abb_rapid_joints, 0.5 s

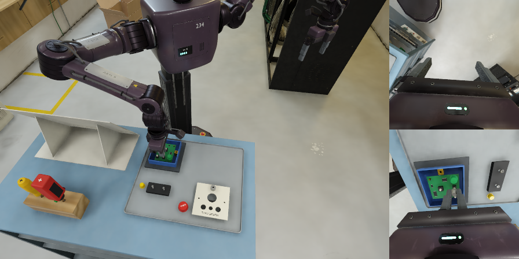R joints 118 59 -131 120 -68 4 -87, 401 -268 76, 0 0 -100, 81 -59 0, 12. L joints 7 134 -8 109 -74 41 109, 365 464 293, 0 0 -100, 0 100 0, 110. Torso joints 776. Base. Camera 900 -367 822, -57 28 -78, 45 89 -1
T_ROB_R: MoveAbsJ [117.8,58.7,-131.1,119.9,-68.5,3.9,-86.9], vmax, fine, tool0;
T_ROB_R: g_MoveTo 11.9;
T_ROB_L: MoveAbsJ [6.9,133.9,-7.9,108.7,-74.5,41.3,108.6], vmax, fine, tool0;
T_ROB_L: g_MoveTo 110.0;
Set_torso [775.5];
Set_base [0.0,0.0,0.0];

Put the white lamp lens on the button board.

T_ROB_R: MoveAbsJ [111.1,59.2,-127.2,118.1,-68.6,0.8,-88.1], vmax, fine, tool0;
T_ROB_R: g_MoveTo 27.0;
